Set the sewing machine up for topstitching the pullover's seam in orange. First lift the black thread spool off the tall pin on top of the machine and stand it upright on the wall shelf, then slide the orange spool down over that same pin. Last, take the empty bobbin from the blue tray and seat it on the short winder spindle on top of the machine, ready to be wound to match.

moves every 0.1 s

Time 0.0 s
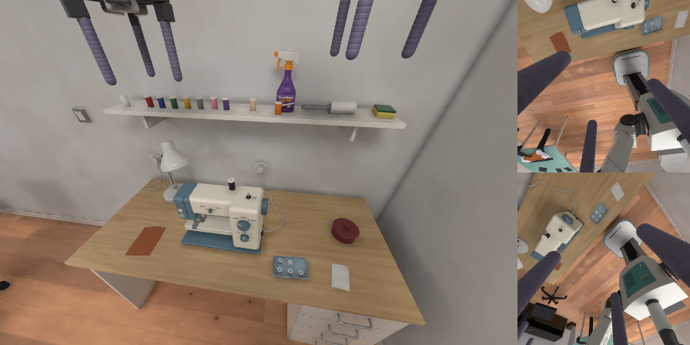C536 R542503334500600500599500484116e562490252 L442514352500600500599500484116e407498274

R501500498 L501499498500500500497
L502503500501502501500
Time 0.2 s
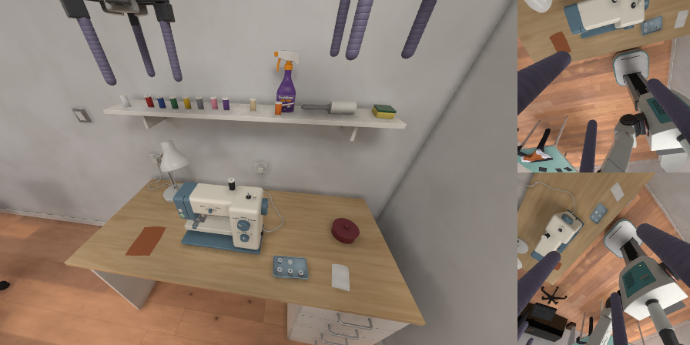C536 R542503334500600500599500484116e561490252 L442514352499600500599501483113e406498274

R501499498 L504510502503505502492
L506519506505509504500
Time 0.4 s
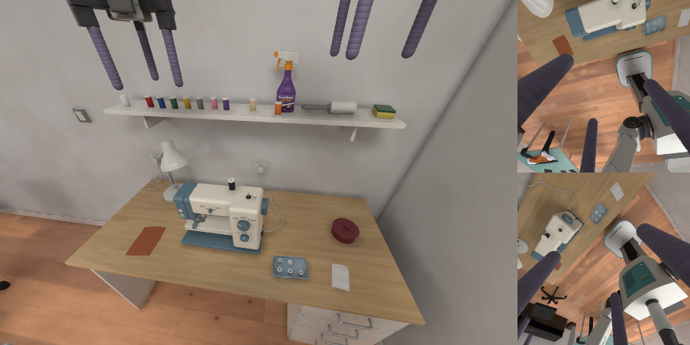C536 R542503334500600500599500484116e561490252 L443517353498600503598503479108e404499275

L507526509507512505494
L509530510508514506500e473524519
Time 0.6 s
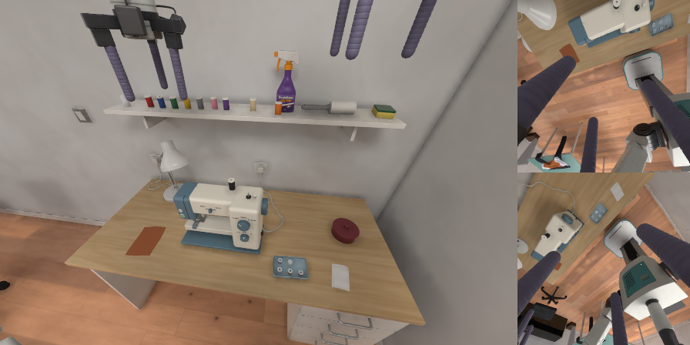C536 R542503334500600500599500484116e561490252 L445524356494599509595509469102e399503277

L510531510509516506495e475527521
L510532511509516506500e478527520
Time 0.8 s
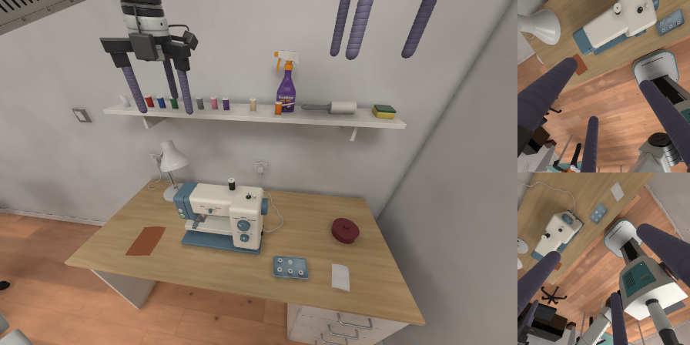C536 R542503334500600500599500484116e561490252 L447531358491598517590515459097e393509282

L510532510509515506494e481526519
L510531510509515506500e483526518
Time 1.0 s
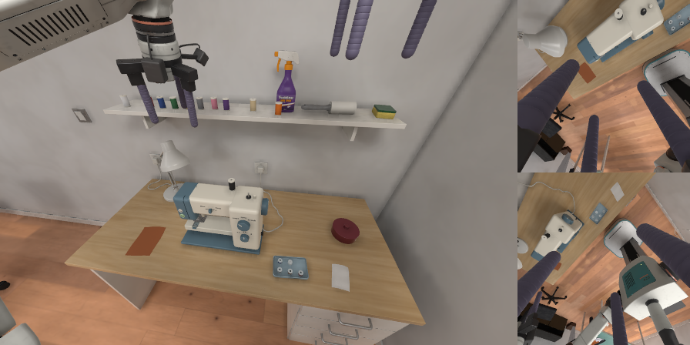C536 R542503334500600500599500484116e561490252 L449538361489596525583523450091e389515285

L511531510509516506495e486526517
L511532510508516506500e487526517
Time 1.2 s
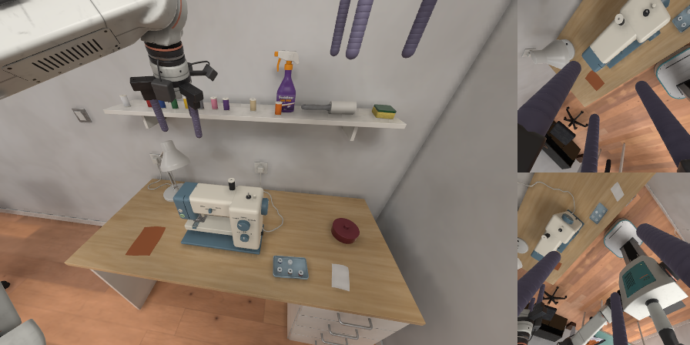C536 R542503334500600500599500484116e561490252 L452547364488593534573532440086e384523291

L511532510508516506494e488527516
L511532511509515506500e489527515
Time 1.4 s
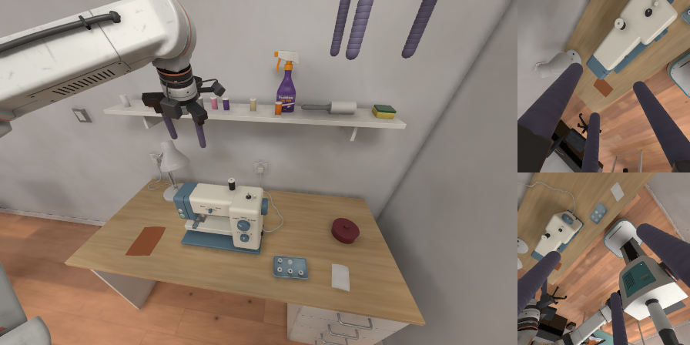C536 R542503334500600500599500484116e561490252 L454553366488591540566537435080e383526292

L511532510509515506494e490527514
L512531509509516506500e491527513
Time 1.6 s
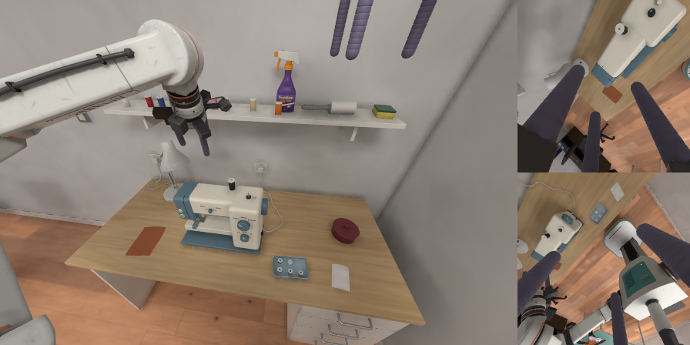C536 R542503334500600500599500484116e562490252 L456560368489587547556545431074e380532295

L512531509509516506495e491527511
L512531510509516506500e492527510
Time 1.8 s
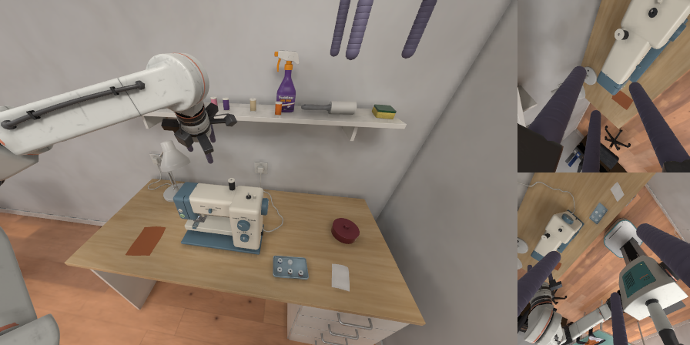C536 R542503334500600500599500484116e562490252 L458567371491583555545552428069e378538297

L512532510509516506494e493527509
L512532509509515507500e491527507
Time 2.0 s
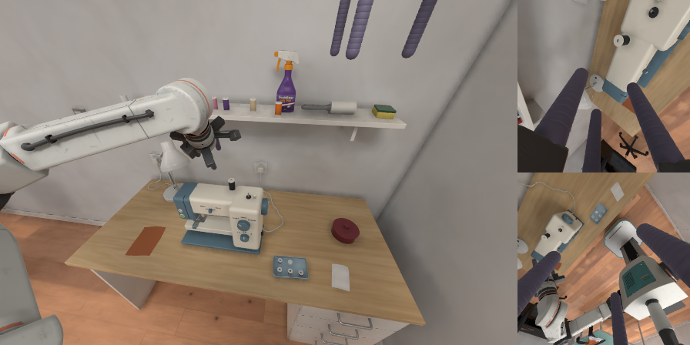C536 R542503334500600500599500484116e561490252 L461575373494579561534559427063e376543299

L512531509509515506494
L512532509509516506500
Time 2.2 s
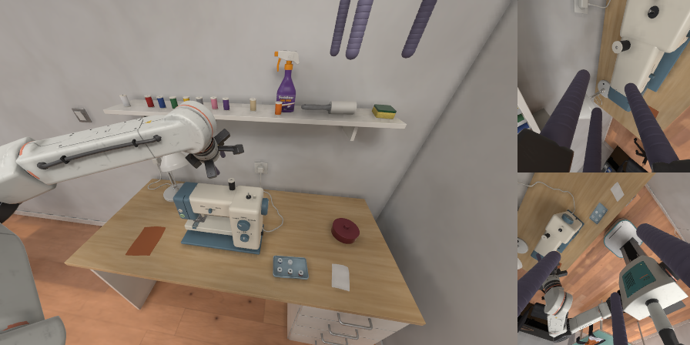C536 R542503334500600500599500484116e561490252 L464582376498575567522565428057e375549300

L512532508509516506495
L513531508509516506500
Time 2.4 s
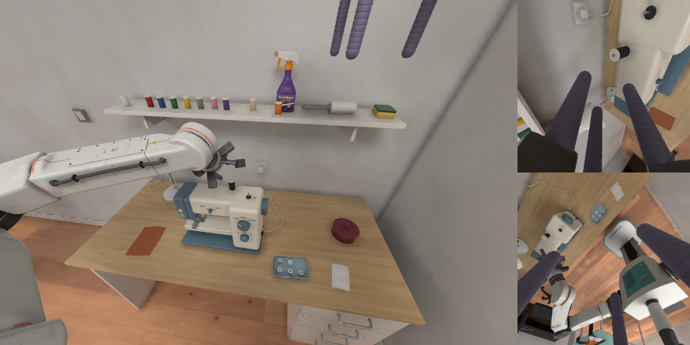C536 R542503334500600500599500484116e561490252 L466590378503570571510571430052e373554300

L512531508509515506497e494526502
L511528507508514505500e494523500
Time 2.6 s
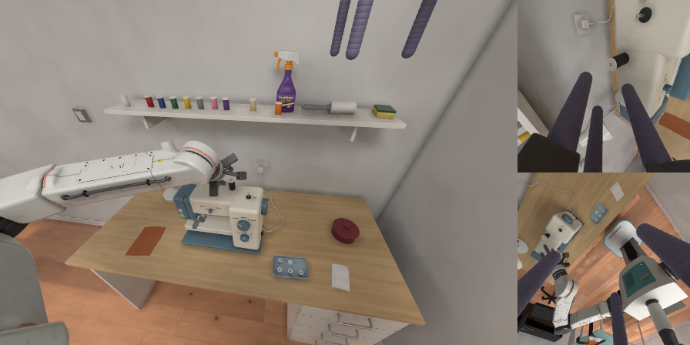C536 R542503334500600500599500484116e562490252 L469597380508566575499575434049e371560301

L509522505506511504500e494519499
L506513503504507503500e497512500
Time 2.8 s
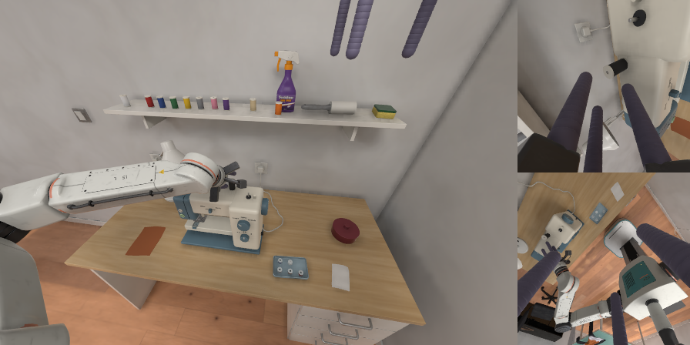C536 R542503334500600500599500484116e562490252 L470601381512563577492578438049e370563300

L503506501503504502500
L502502499
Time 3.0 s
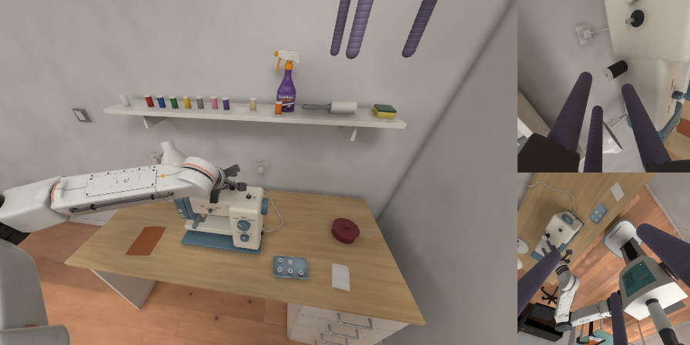C536 R542502334500600500599500484116e561490252 L471602381513562578490579439049e370565300

hold
hold
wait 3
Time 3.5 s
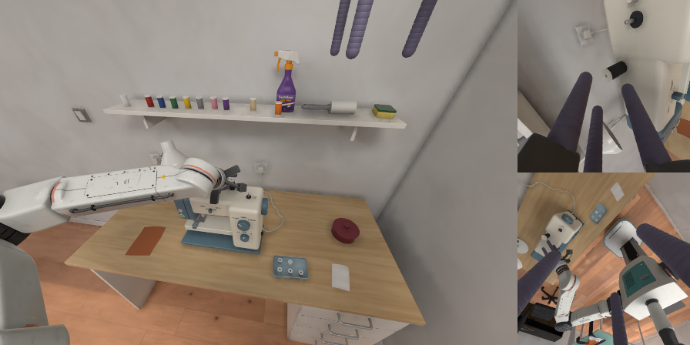C536 R542502334500600500599500484116e561490252 L471602381513562578490579439049e370565300

L501497498
hold
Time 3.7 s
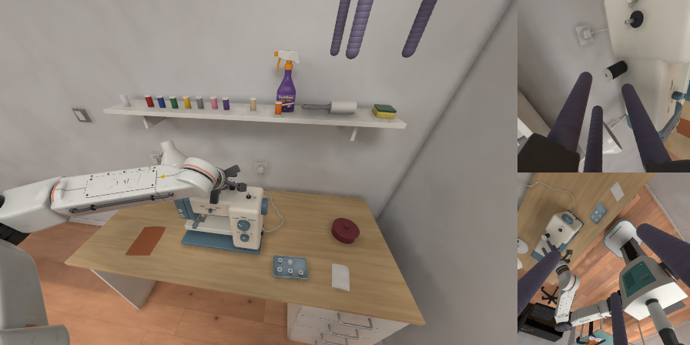C536 R542502334500600500599500484116e561490252 L471602381513562578490579439049e370565300

hold
L502500500
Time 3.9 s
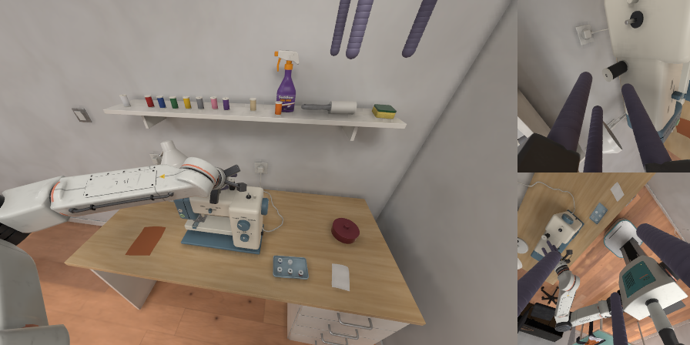C536 R542502334500600500599500484116e561490252 L471602381513562578490579439049e370565300

L502503506
L502508514
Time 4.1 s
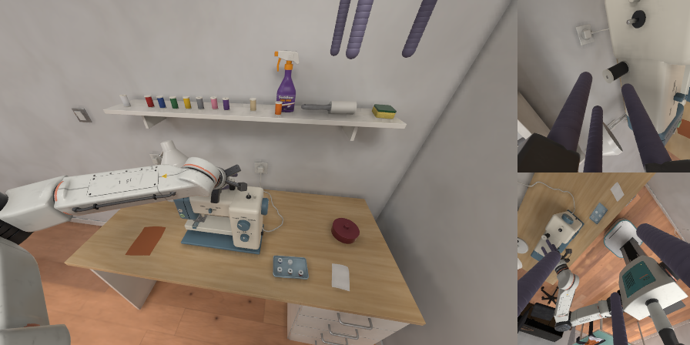C536 R542502334500600500599500484116e561490252 L471603383513562578490579439049e370565301

L503513523
L504515527
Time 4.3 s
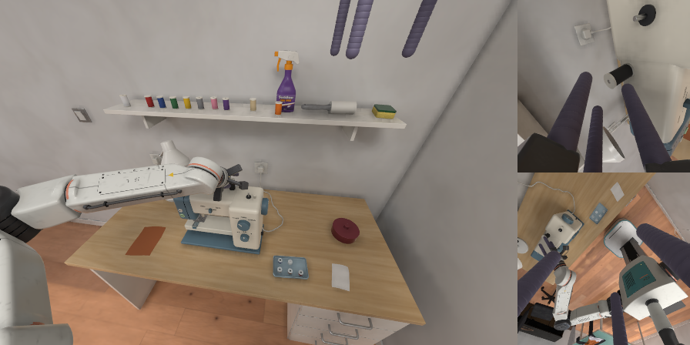C536 R542502334500600500599500484116e561490252 L472607389513562578490579439049e372566303

L504515522
L503514515
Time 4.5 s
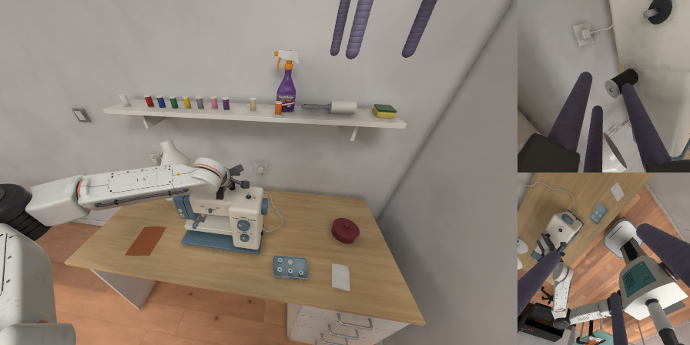C536 R542503334500600500599500484116e561490251 L472610394513562577490579439049e374566305

L502512510
L502511506
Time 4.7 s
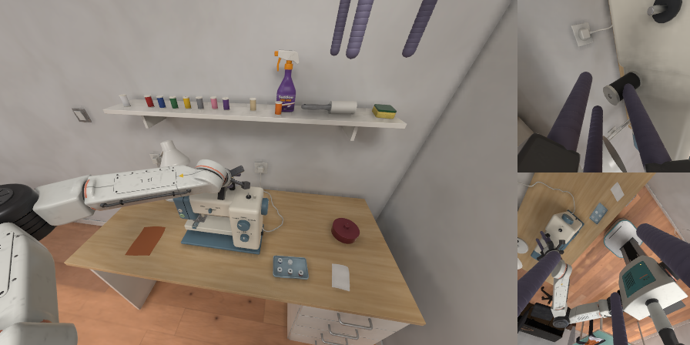C536 R542502333500600500599500484116e561490251 L473613396513562578490579439049e375567306

L502508503e502509504
L501504502e502507503
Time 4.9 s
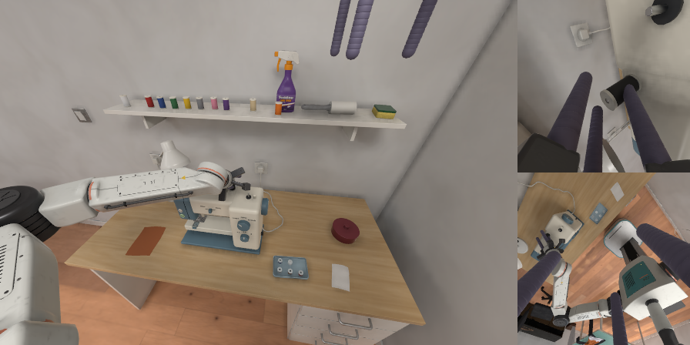C536 R542503333500600500599500484116e562490251 L473615397513562578490579439049e376570307

L501502500
hold
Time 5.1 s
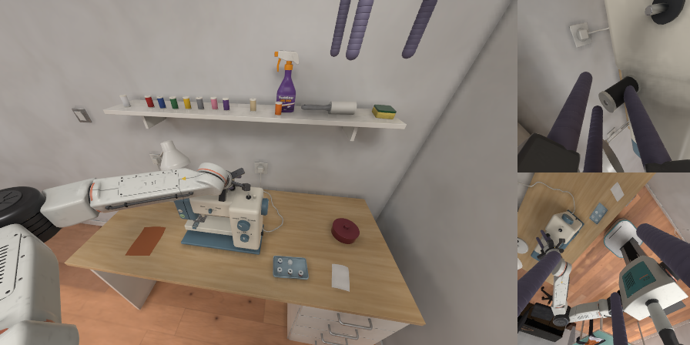C536 R542503333500600500599500484116e562490251 L473616397513562578490579439049e376570307

hold
hold
L500498498
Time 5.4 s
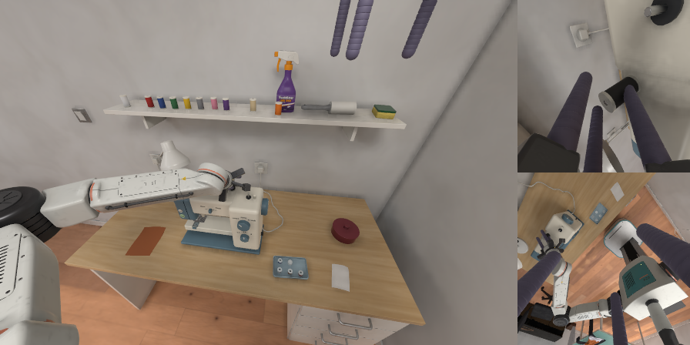C536 R542503333500600500599500484116e562490251 L473616397513562578490579439049e376570307

L499498498500500500482
hold
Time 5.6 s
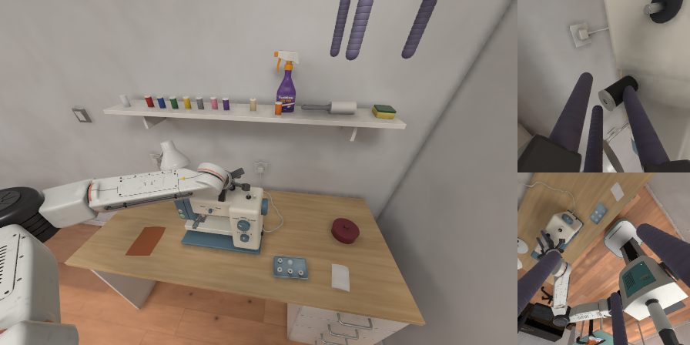C536 R542503334500600500599500484116e562490251 L472616397513562578490579439038e375570307

hold
hold
L501497499
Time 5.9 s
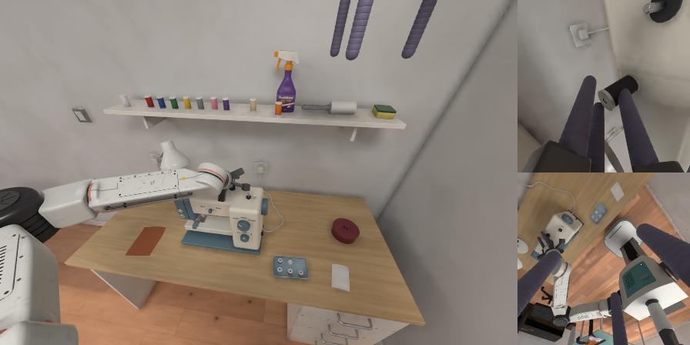C536 R542503334500600500599500484116e562490251 L473616397513562578490579439035e375570307

L501488499
L501477498500500500507
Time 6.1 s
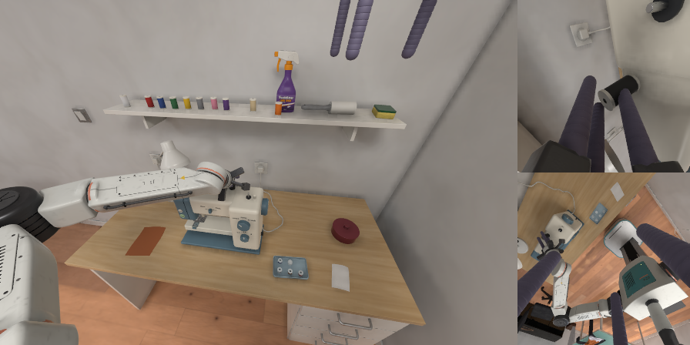C536 R542503334500600500599500484116e562490251 L473614397513562578490579439035e375569307

L501469498
L501464499
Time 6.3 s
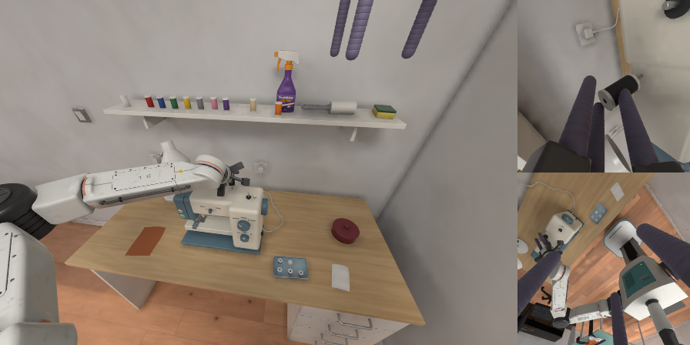C536 R542503333500600500599500484116e562490251 L473607397513562578490579439035e375566306

L501461500e504488501
L501460501
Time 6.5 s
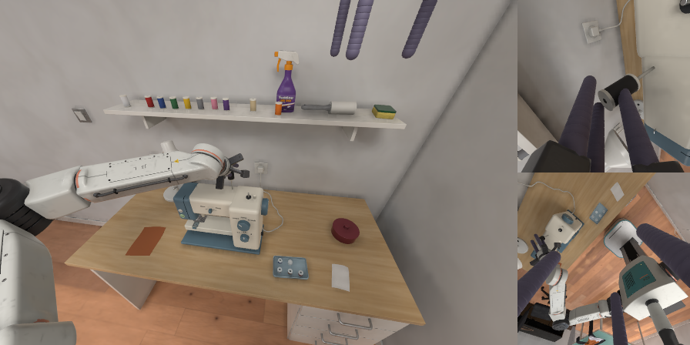C536 R542503333500600500599500484116e562490251 L473599397513562578490579439035e376563306

L501457506
L502451511
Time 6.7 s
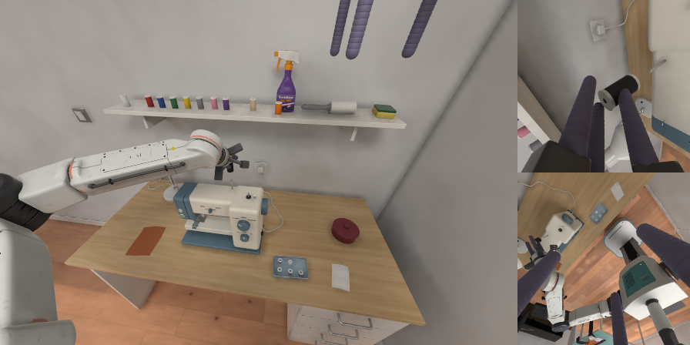C536 R542503334500600500599500484116e561490252 L473590399513562578490579439035e377559306

L503449513e512483506
L503448513e513485507
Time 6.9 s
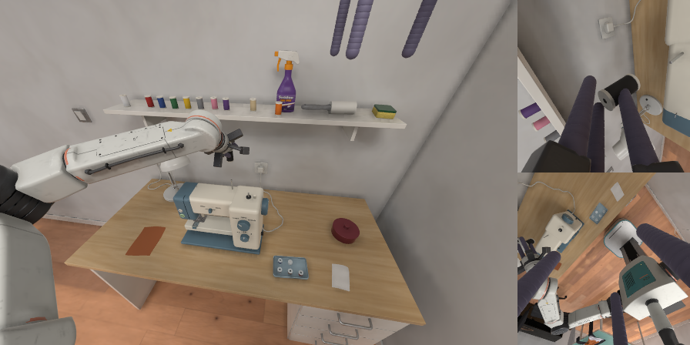C536 R542502334500600500599500484116e561490252 L473576403513562577490578439035e381553308

L502447513e515483507
L502446514e517481507
